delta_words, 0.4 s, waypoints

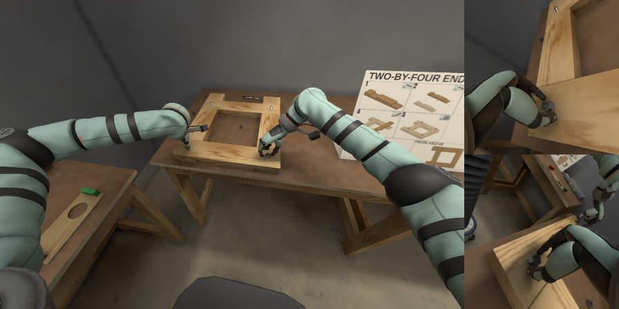R 113 410 374, 0 100 0, -99 0 -15, 14, tips 13 20 104, 13 58 105, 6 36 62. L -190 411 436, 1 100 1, 42 0 -91, 15, tips 13 -20 104, 13 -58 105, 5 -37 62. Base. Camera 462, -3 74 68, 100 3 0

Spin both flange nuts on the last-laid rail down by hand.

R down 1 away 1 tipaway 0 close 7t500506500i500497500m500500500 L down 1 tipaway 0 close 3t500500500i500506501m500500501
